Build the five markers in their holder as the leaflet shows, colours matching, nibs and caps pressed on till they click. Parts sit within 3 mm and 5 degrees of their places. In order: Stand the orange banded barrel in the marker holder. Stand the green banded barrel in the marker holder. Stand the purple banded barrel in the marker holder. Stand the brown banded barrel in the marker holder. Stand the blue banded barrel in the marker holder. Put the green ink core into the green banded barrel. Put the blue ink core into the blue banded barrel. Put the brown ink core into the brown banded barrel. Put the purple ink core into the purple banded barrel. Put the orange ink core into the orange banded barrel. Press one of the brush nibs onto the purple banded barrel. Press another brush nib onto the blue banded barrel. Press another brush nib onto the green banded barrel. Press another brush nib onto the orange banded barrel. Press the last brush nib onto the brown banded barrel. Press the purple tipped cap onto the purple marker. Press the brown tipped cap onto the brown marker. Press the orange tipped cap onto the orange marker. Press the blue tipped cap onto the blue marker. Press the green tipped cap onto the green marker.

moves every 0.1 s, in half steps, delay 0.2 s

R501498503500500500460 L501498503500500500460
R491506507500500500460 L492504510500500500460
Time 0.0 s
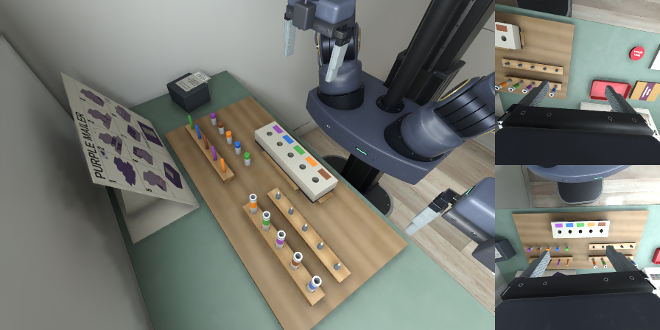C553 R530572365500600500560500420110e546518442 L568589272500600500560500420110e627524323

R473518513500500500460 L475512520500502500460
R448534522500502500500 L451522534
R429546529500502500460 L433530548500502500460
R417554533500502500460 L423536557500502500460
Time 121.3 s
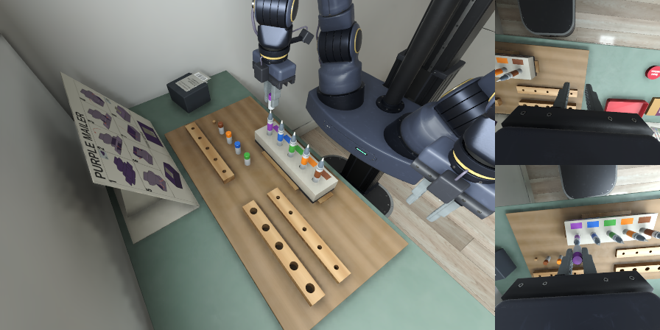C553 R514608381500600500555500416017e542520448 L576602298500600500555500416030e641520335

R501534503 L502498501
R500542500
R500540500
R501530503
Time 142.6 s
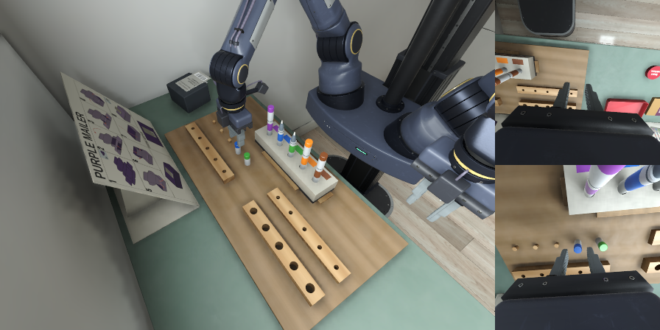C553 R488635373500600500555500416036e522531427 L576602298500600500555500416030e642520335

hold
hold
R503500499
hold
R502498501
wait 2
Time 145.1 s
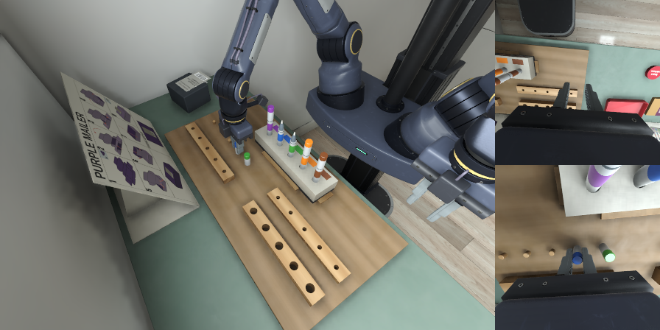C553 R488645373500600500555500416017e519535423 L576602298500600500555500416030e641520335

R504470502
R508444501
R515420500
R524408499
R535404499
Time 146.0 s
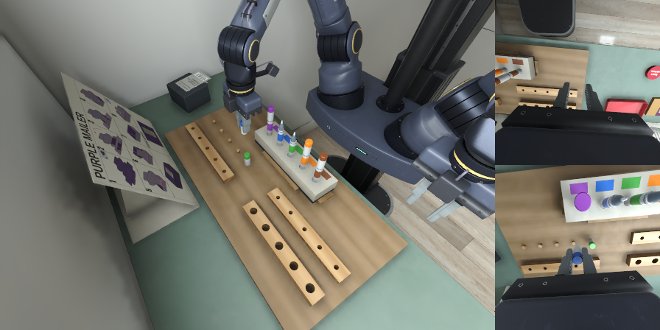C553 R496620372500600500555500416017e530525433 L576602298500600500555500416030e641520335

R581446497
R581464497
R566488497
R542514498
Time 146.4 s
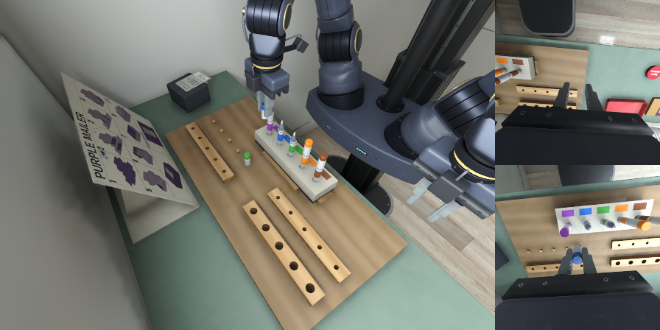C553 R511606371500600500555500416017e539521440 L576602298500600500555500416030e641520335

R518524499
R506514500
hold
hold
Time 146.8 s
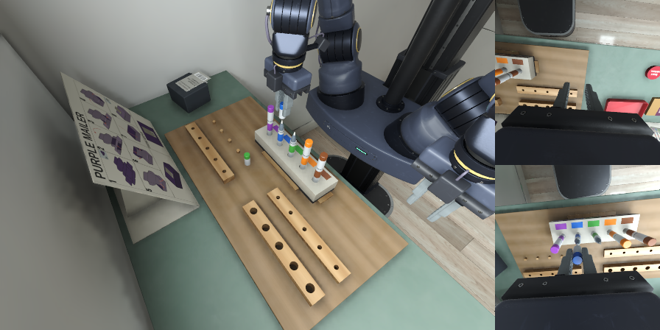C553 R520607370500600500555500416017e541520440 L576602298500600500555500416030e641520335

hold
R499514502
R499528502
R501538503
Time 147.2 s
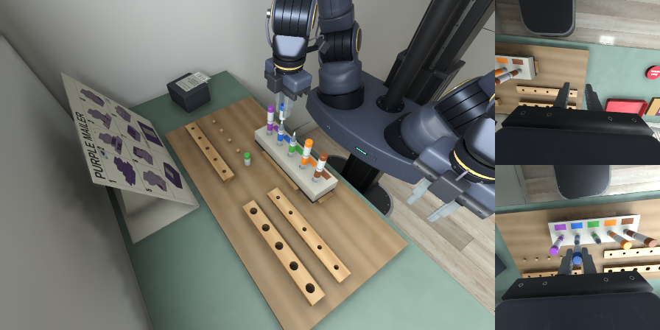C553 R521608370500600500555500416017e541520440 L576602298500600500555500416030e641520335

R501542503
R501536503
R502526501
R502518501
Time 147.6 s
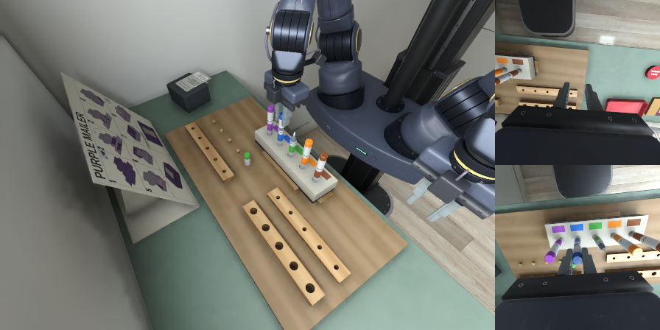C553 R520616370500600500555500416017e539521438 L576602298500600500555500416030e641520335

R501514503
hold
hold
R501506503
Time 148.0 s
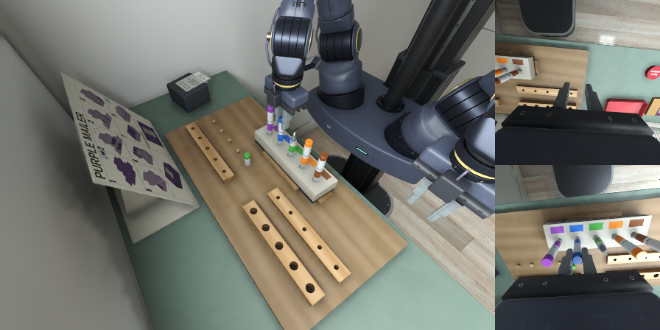C553 R521618370500600500555500416017e538521436 L576602298500600500555500416030e641519335

R501500503500500500519
R501498503
hold
hold
hold
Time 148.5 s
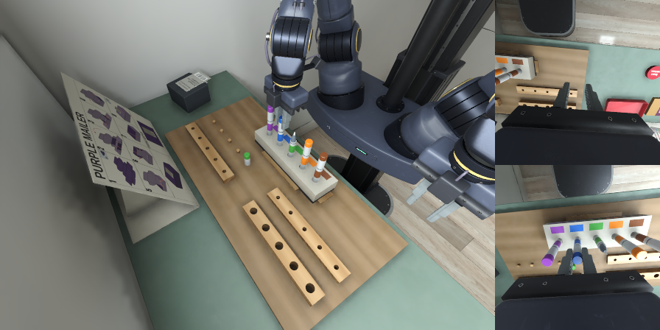C553 R520618370500600500555500416019e538521436 L576602298500600500555500416030e641520335

hold
R501494503
R501478503
R502458501
R500438500
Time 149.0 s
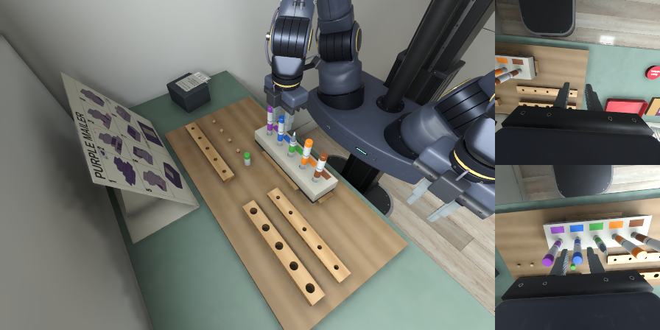C553 R520618371500600500555500416036e539521437 L576602298500600500555500416030e641520335

R494432500
R477458493
R459494485
R443532481
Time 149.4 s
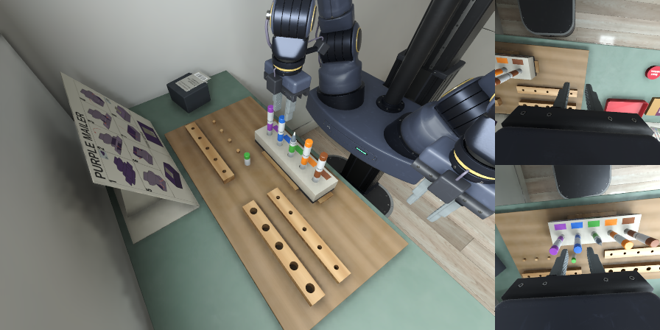C553 R520607370500600500555500416036e541520441 L576602298500600500555500416030e641520335

R436556478
R435570480e451530452
R439576481
R449582483
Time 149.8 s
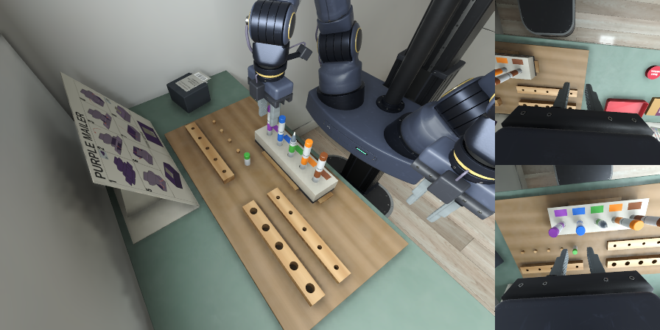C553 R509611366500600500555500416036e535523433 L576602298500600500555500416030e641520335

R459584485
R473572491
R486552497
R497526501
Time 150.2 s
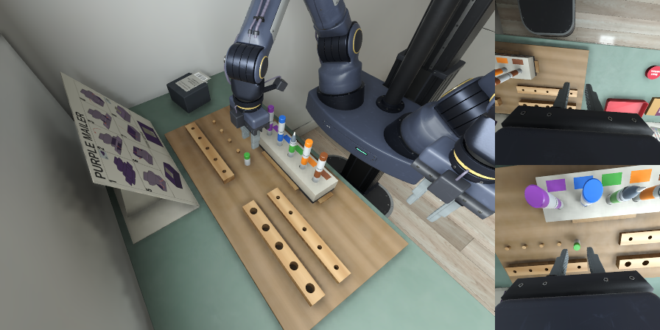C553 R498628362500600501555500416036e526530424 L576602298500600500555500416030e642520335

hold
hold
hold
R502510501
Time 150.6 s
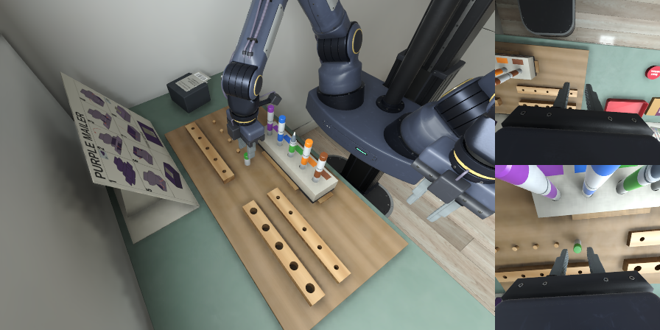C553 R496635362500600500555500416036e523533420 L576602298500600500555500416030e642520335

R502524501
R501540503
R499544502
R499536502
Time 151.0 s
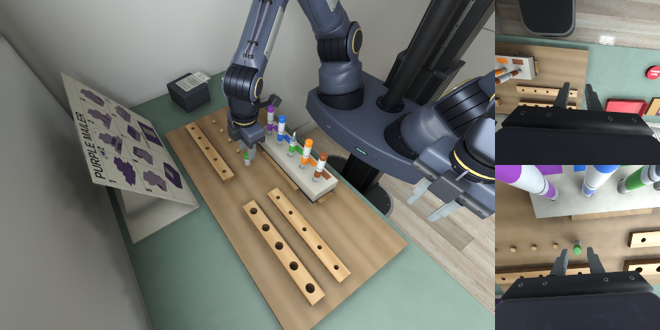C553 R496638361500600500555500416036e523533419 L576602298500600500555500416030e641520335

R501520503
R502508501
hold
hold
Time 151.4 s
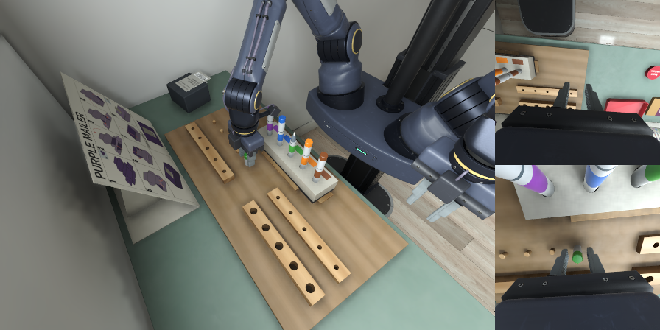C553 R496645361500600500555500416036e520536416 L576602298500600500555500416030e641520335

R501498503500500500464
hold
hold
hold
hold
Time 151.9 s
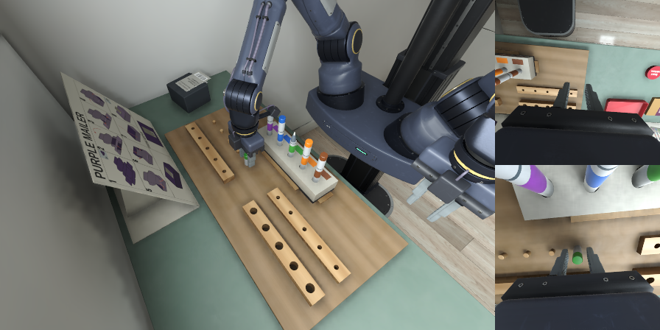C553 R496646362500600500555500416028e520536416 L576602298500600500555500416030e642520335

hold
R502496501
R502478501
R504456502
R511432500
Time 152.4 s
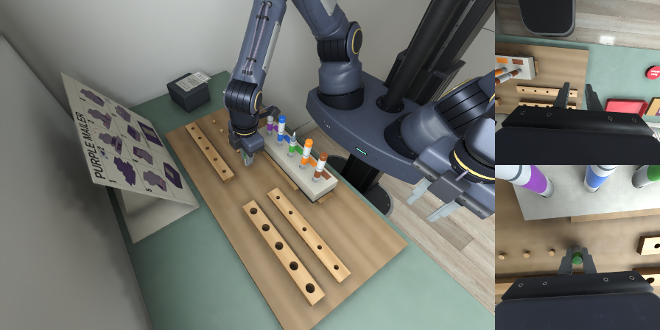C553 R496645362500600500555500416017e520536416 L576602298500600500555500416030e641520335

R517412501
R530404500
R541406500
R553414498
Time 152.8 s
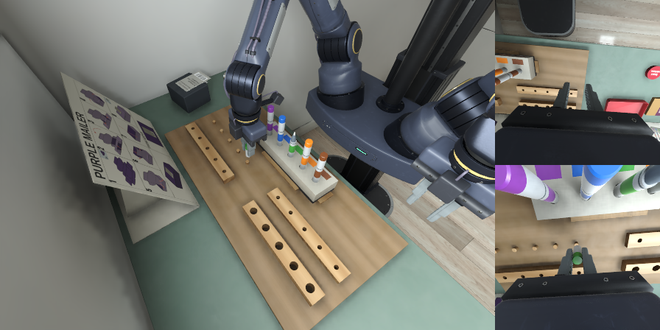C553 R498632361500600500555500416017e525531421 L576602298500600500555500416030e642520335

R562420495
R573428496
R578438495
R580456496
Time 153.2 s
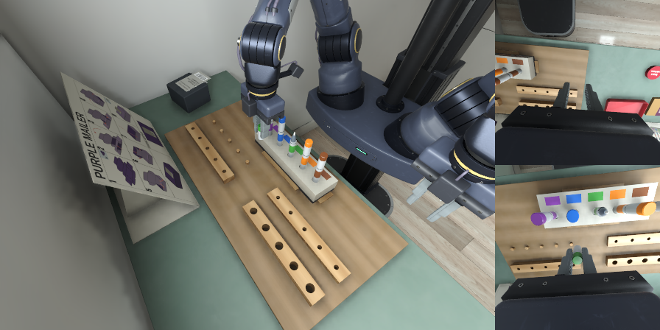C553 R508614361500600500555500416017e533525428 L576602298500600500555500416030e641520335

R577474497
R552504500
R528522501
R511520500
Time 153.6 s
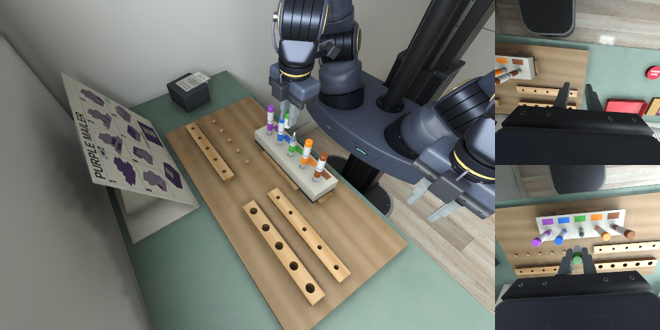C553 R524604359499600500555501416017e540521432 L576602298500600500555500416030e641520335

R504508502498500499500
hold
hold
R499512502
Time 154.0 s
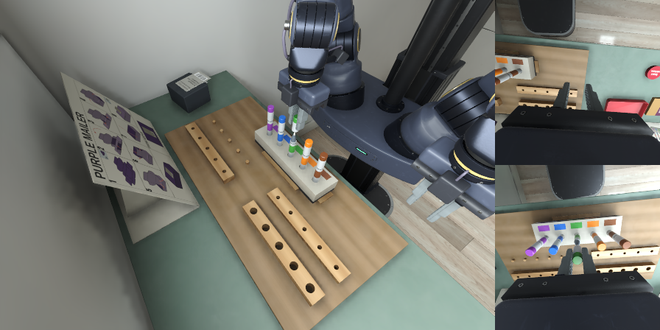C553 R528608359500600500555500416017e540521431 L576602298500600500555500416030e641520335

R501526503
R501540503
R501542503
R501536503
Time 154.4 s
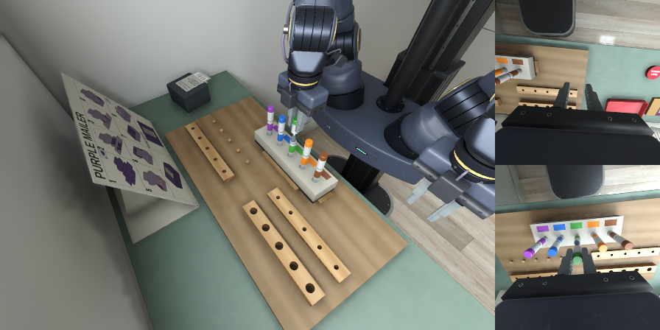C553 R528610359500600500555500416017e540521431 L576602298500600500555500416030e641520335

R499526502
R501518503
R501514503
hold
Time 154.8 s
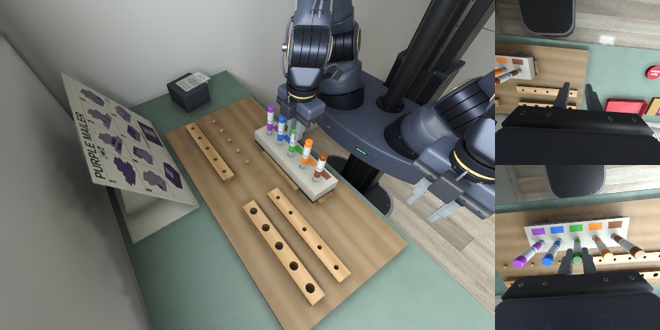C553 R528618359500600500555500416017e538522428 L576602298500600500555500416030e641520335

hold
R501504503
R501498503500500500519
hold
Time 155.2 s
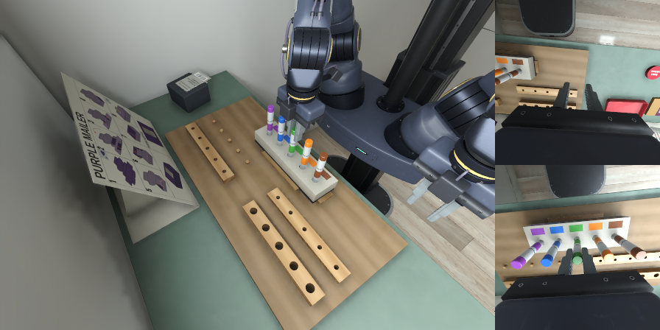C553 R528618359500600500555500416017e538522427 L576602298500600500555500416030e641520335

R501498503
hold
hold
hold
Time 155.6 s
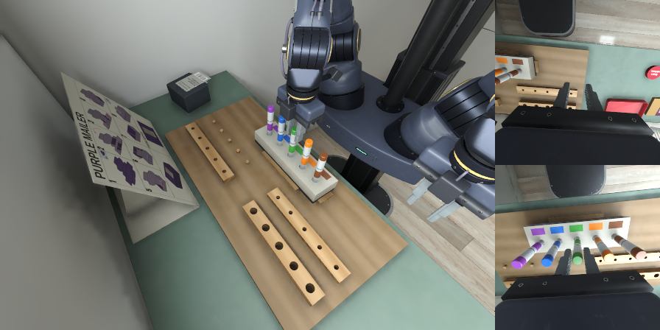C553 R528618359500600500555500416031e538522428 L576602298500600500555500416030e641520335

R502494501
R502472501
R501446503
R504418512
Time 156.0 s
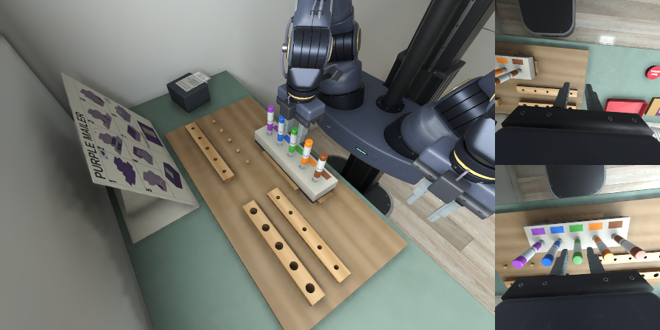C553 R528617359500600500555500416036e538522428 L576602298500600500555500416030e641520335

R510402524
R521406548
R528420568
R527444570
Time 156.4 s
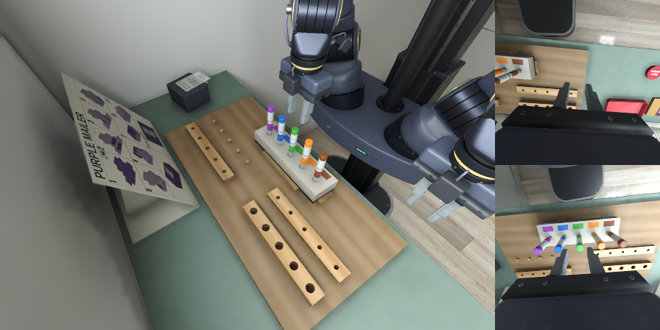C553 R529600362500600500555500416036e542520435 L576602298500600500555500416030e641520335

R524464557
R514484534
hold
hold
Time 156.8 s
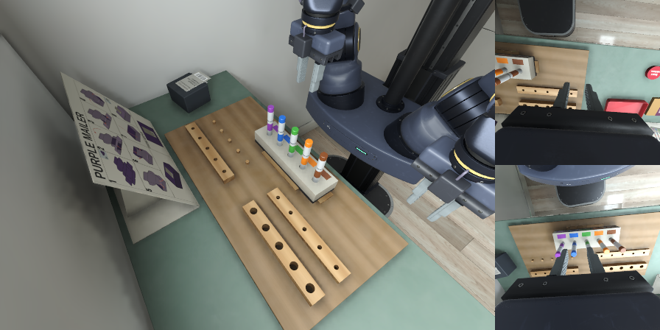C553 R534589375500600499555500416036e547518451 L576602298500600500555500416030e641520335

hold
hold
hold
hold
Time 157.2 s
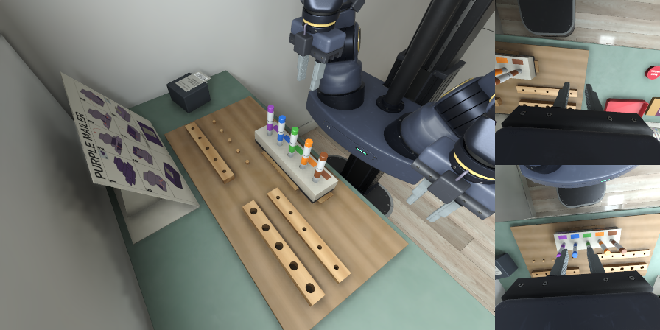C553 R534589375500600500555500416036e548518452 L576602298500600500555500416030e641520335

R501498503
hold
hold
hold
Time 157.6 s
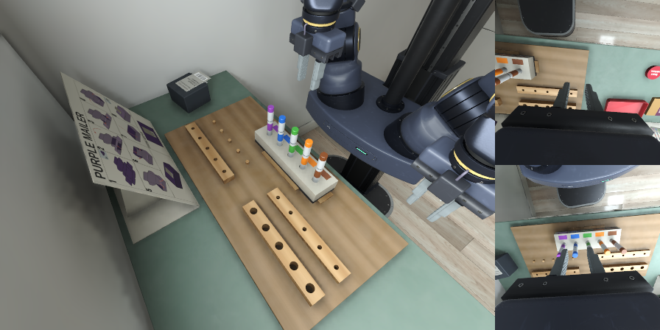C553 R534589376500600500555500416036e548518452 L576602298500600500555500416030e641520335

hold
hold
hold
hold
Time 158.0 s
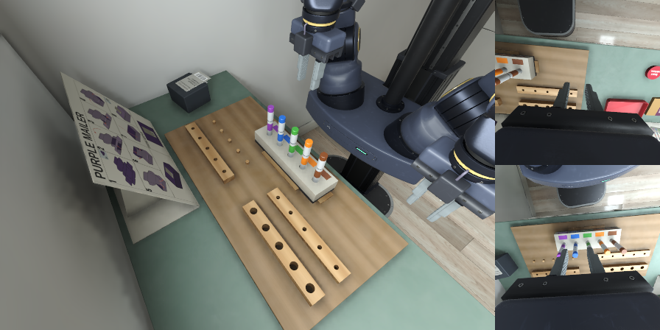C553 R534589376500600500555500416036e548518452 L576602298500600500555500416030e641520335

done
